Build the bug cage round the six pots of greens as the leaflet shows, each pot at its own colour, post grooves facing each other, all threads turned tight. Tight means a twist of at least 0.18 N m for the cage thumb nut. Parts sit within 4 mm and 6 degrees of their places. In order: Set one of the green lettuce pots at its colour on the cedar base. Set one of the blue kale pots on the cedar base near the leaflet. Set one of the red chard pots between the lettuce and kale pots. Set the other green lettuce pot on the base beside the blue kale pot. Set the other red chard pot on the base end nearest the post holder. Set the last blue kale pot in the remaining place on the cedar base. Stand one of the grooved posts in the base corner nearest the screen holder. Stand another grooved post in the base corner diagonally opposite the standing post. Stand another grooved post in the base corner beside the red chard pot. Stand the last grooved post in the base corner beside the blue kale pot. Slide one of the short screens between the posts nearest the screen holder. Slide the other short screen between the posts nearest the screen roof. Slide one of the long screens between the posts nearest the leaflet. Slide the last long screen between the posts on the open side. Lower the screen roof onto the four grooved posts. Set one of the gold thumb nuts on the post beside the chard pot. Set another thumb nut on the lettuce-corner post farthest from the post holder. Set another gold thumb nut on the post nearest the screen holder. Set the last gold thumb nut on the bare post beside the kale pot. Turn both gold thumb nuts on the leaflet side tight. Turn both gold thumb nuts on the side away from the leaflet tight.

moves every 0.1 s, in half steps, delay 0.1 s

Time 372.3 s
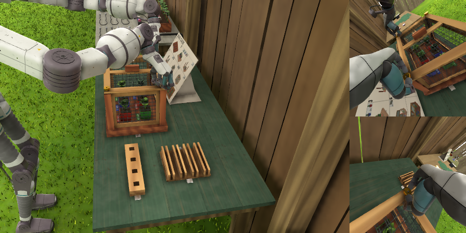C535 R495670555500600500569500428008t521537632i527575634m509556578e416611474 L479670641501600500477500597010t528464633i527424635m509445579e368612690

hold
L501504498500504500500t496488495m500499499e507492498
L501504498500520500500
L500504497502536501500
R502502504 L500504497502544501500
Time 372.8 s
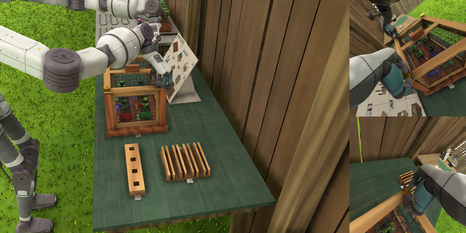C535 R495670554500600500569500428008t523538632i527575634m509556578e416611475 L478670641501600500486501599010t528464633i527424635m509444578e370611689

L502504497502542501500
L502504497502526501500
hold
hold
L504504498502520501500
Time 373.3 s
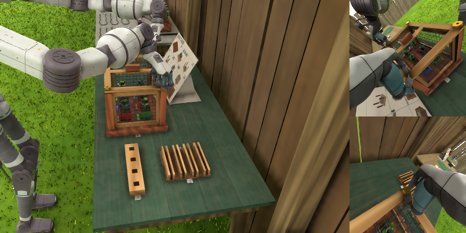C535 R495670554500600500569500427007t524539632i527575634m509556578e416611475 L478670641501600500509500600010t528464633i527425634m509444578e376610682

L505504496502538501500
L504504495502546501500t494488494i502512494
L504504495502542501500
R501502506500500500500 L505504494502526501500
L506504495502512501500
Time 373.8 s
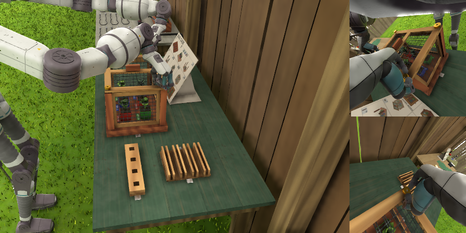C535 R495670554500600500569500427006t525539632i527575634m509556578e416612475 L478670642501600499538500592008t529464632i527426634m509444578e383608673

hold
hold
R504500505t502507497i502491496 L508502493502500501500t497492497i502508496
Rt501502499i501497499 Lt498497499i500503499
Rt500499500i500500501 Lt500501500i500499500
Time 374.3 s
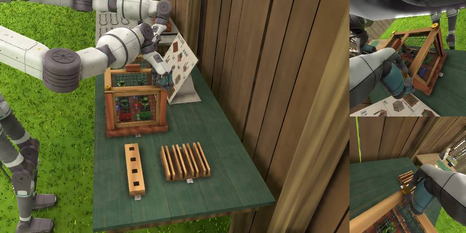C535 R495670554500600500568500427006t525540632i527575634m509556578e416612475 L478670642501600499540500592008t529463632i527426634m509444578e384607671

Ri499500500
Rt500499500i500500499 L505502494502502501500i500498500
Ri500500499 Lt498501500
Rt501497500i500502499 Lt497503500i499497500
Rt501493501i499507500m500499504 Lt495507501i499491500m500501504
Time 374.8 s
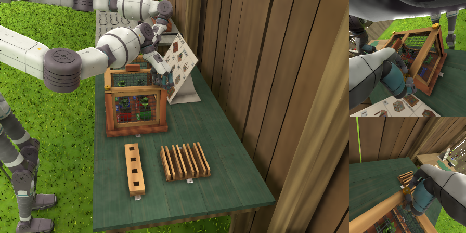C535 R495670555500600500568500427009t524537632i526578634m509556578e416612475 L478670641500600500541500591012t532466633i527424634m509444578e385607671

Rt500489501i498512500m500498509 Lt493509501i498488501m500502508
Rt500487500i498513500m500498509 Lt493511500i499489501m500502509
Rt499492500i499507500m500499509 Lt497504500m500501509
Rt500499500i500502500m500500506 Lt500499499m500500506
R499498502 L498502503t501496500m499499504
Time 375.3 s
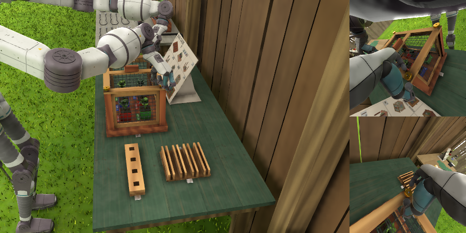C535 R495670555500600500569500427030t524523633i525592634m509554590e416611475 L479670640500600500541500591029t524478633i525410635m509447590e385607670

Rt500503500m500501502
R499500502i500499501
Lm500500501
hold
hold
R500472500 L499472502e498482513
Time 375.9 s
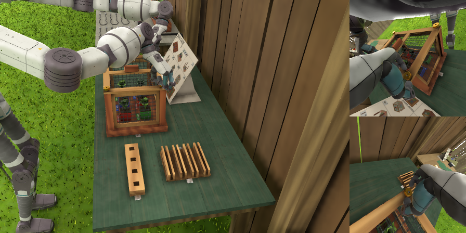C535 R495670555500600500569500427026t524526633i525590635m509555593e417611476 L478670641500600500541500591026t524474633i525410635m508446593e385607670

R497446500500494500500 L496444499500496500500
R491434498500480500500 L484432498500482500500
R480452497499466502500i500499499e492468454 L466448495500466500500t500499500
R474474495500452500500t500501500e485474439 L455472494498452499500
R474486495501444498500i500499500e478482429 L452488492497444500500
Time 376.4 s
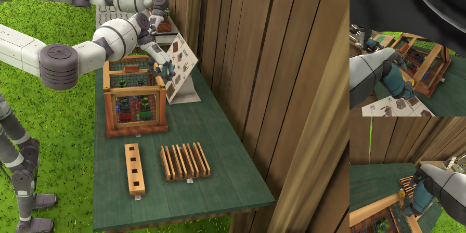C535 R493658555500600499581500441026t524526633i525590635m509555593e416606470 L474658640500600502524498597025t524474633i525410635m508446593e379604681

R472498494502442501500e473490428 L449500492497442500500
R472500494502442501500e471492432 L450502491497442500500
R474498495503442500500e467490434 L450498491496442499500
R472500494503442500500e466490435 L447500491496442499500
R472500494502442501500e468492439 L447502491498442499500
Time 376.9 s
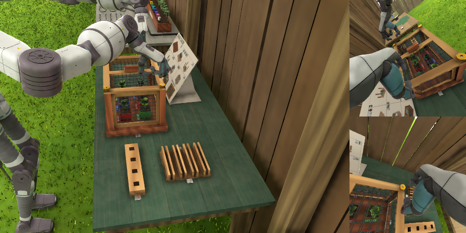C535 R485657554500600499600499492025t524527633i525589635m509555593e409602452 L461657638500600501471499596025t524473633i525410635m508446593e356607703

R472500494503442502500e467492444 L447502491498442499500
R474498495504442501500e468488449 L450502491497442498500
R475500494503442500500 L450500491497442500500
R472502494502440501500 L448502489497442500500
R474500495503440502500 L450500491498442499500
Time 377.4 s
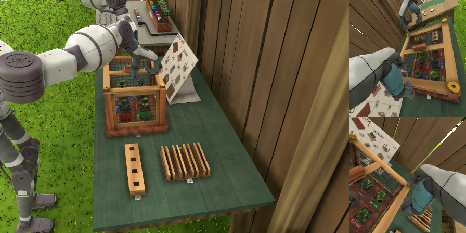C535 R477657552501600498589500545025t524527633i525589635m509555593e401599438 L446657635500600501425499566025t524473633i525410635m508446593e337605716

R475498497504442501500 L450500491498442499500
R474500495503442500500e485488479 L450502491499442502500
R474502495502442501500 L450500491500442500500
R475500494502442501500 L450500491500442500500
R474502495502442501500 L450504491500442500500
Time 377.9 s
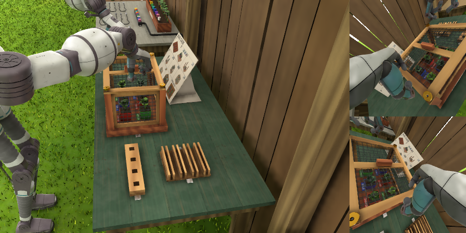C535 R470657551501600499553500585025t524527633i525589635m509555593e397596432 L432657632501600500402501518025t524473633i525410635m508446593e327605720

R474500495502442501500 L453504490502442501500e514514491
R475500497500442503500 L453506490500442503500
R475500497500440503500 L453508490500442503500
R472502497500440503500e515510521 L452512492500444503500
R472502497500442503500e518506523 L456510492503450502500
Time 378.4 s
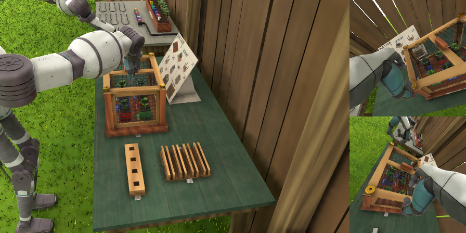C535 R463657550501600500500500600025t524527633i525589635m509555593e397599433 L419658630501600499407500464025t524473633i525410635m508446593e329611718

R472500497499442502500e522508528 L475506494503470502500
R474502495500440500500e522508531 L492504497
R474500498500440500500
R474498498499442502500
R472502497498442503500
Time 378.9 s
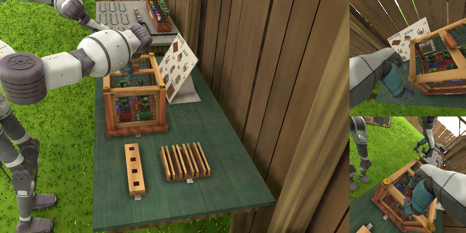C535 R455657548502600501448500585025t524527633i525589635m509555593e402600440 L415659629501600500415501448025t524473633i525410635m508446593e333615715

R471502496499442502500e524500538
R472502497499442502500e526496536
R474500495497440500500e524496538
R471504496497440500500e522500538
R472500497499442502500e520498534
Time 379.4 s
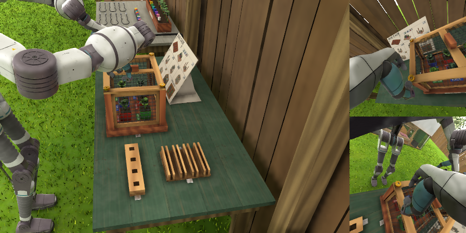C535 R447657547501600501411500545025t524527633i525589635m509555593e408601448 L414659629500600500415500448025t524473633i525410635m508446593e334615714

R472504497499442502500e520498534
R472508497497440500500e518500533
R472504497498440499500e518480530 L500498500
R472506497497442500500e521452525
R472506497497444500500e523438527
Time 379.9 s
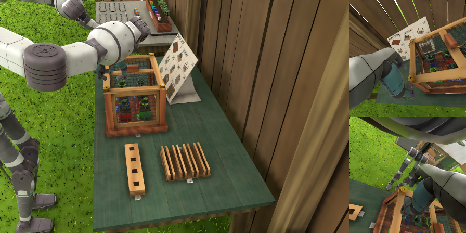C535 R440658546501600501400501492025t524527633i525589635m509555593e412599456 L414659629500600500415500448025t524473633i525410635m508446593e334615714

R474506498499450502500e519442524
R486502499500468500500e509462514
R496502499e505486506
hold
hold
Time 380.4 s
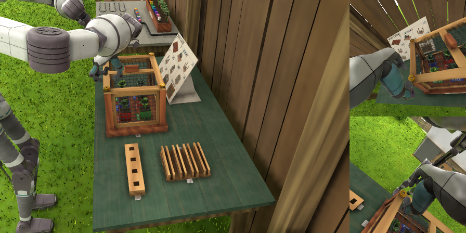C535 R436659546500600500407500463025t524527633i525589635m509555593e416587460 L414659629500600500415500448025t524473633i525410635m508446593e333615714

hold
hold
R492514497e500490500 L504514505t500499500
R488526493t500503500i500497499m500500499e500482500 L508528509t500497499i500503499m500500499
R490530493499500502500t500501500i500499500m499500500e500492500 L507534508499498502500t500499500i500501500m501500500
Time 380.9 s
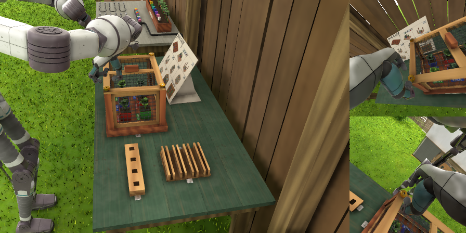C535 R435661545500600500407500463025t524527633i525589635m509555593e416587460 L415661630500600500415500448024t524473633i525410635m508446593e333615715

R495530494t500502500i500498500e500506500 L505534506t500498500i500502500
R497530498t500505499i501495499m500500497 L504532505t500494499i501506499m500500497
R500526500t499500500i500499500m501500500 L502526501t499500500i500501500m499500500
R500520500t500499500 L498522499t500497499i500504499m500500499
R500518500m500500502 L498518499t500503501i500498501m500500502
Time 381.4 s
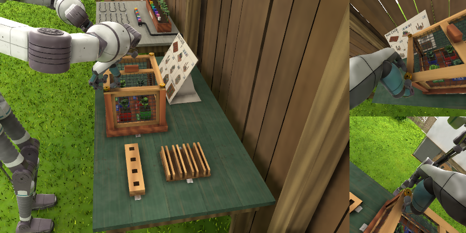C535 R434669544499600500407499463019t524530633i525585635m509555591e416588460 L416669631499600500415499447018t524469633i526415634m508446592e331618714

L500510500i500498501
Ri500501500
Lt500501500
Li499497501
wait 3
R503500500 Li499497502
hold
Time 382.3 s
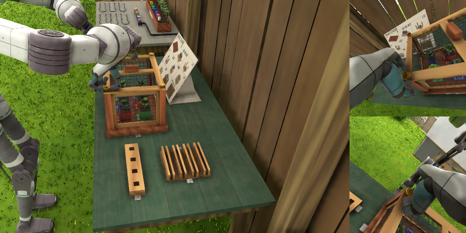C535 R434671544499600500407499463022t524529633i525587635m509555593e416589461 L416671631500600500415500447021t524471633i525414634m509446593e331619714

hold
Li499497502
hold
R502502501 Li499496502
R502506501
hold
R500504500t500500501
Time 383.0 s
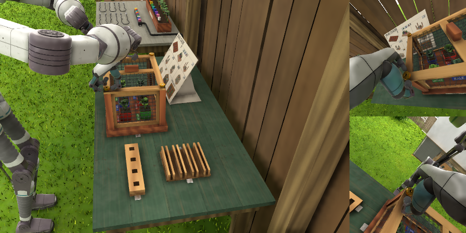C535 R434671544500600500407500463022t524529632i525587635m509555593e416589461 L416670631500600500415500447021t524471633i525413635m509446593e331619714

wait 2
R500506500
R500510500
hold
Rt499500502
R500508500499502502500t499499502
hold
R500508500499500502500t500499502
R500506500499502502500t500501501i500499500 Lt500498500i500500501
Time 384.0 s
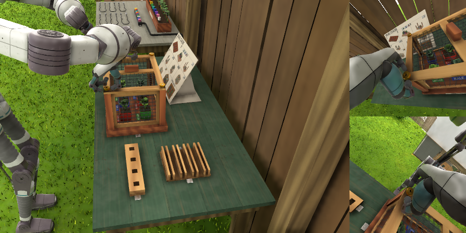C535 R434671544501600500407501464021t524530632i525587635m509555593e416589460 L416670631500600500415500447021t524471633i525413635m509446593e331619714

R500498503499524502500 L502496501500504500500t500495500i501505500
R502488501500546503500t500503500i500497499m500500498e487498473 L502488501500508500500
R503486500500556503500t501506499i501494499m500499496e483496465 L500488500i501505500
R504490498499558502500t501505499i501495499e480498460 Lt500503500i500505500
R501502498500558503500t501505499i501495499m500500496e478506459 L498500499i500505500
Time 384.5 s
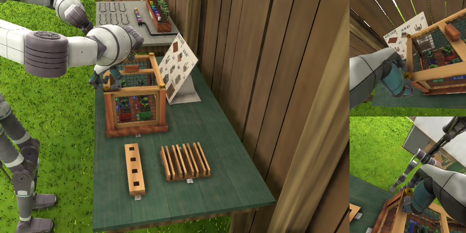C535 R435669544500600499400500490016t524533633i526584634m509554591e414589456 L416669631500600500413500450015t524467633i526418635m509446593e330618715

R503502500502554501500t500498501i500500501m500500504 Li501505500
R503498500502534501500t499496501i499502501 Li501505500
Rt500498500i500499500m500500503 Li501505500
Rt500504499i500495499m500500497 L500502500i499500500
Rt501507498i501493498 Lt500497499i500501499m500500499
